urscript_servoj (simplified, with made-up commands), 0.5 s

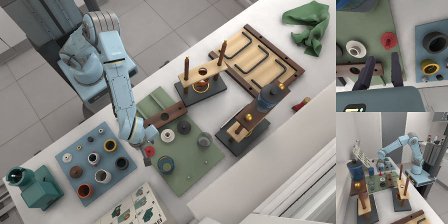R joints -28 36 -43 100 18 57 136, 596 -10 99, 14 -1 -99, 0 -100 0, 35. Torso joints 459. Base. Camera 853 -21 1055, -31 18 -93, 61 79 -5
servoj([-0.4931, 0.6270, -0.7508, 1.7390, 0.3167, 0.9907, 2.3792])
rq_move(131)
set_torso([0.459])
set_base([0.000, 0.000, 0.0000])

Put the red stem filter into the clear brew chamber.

servoj([-0.4768, 0.6533, -0.7295, 1.7517, 0.3576, 0.9507, 2.3645])
set_base([0.000, 0.000, -0.0001])
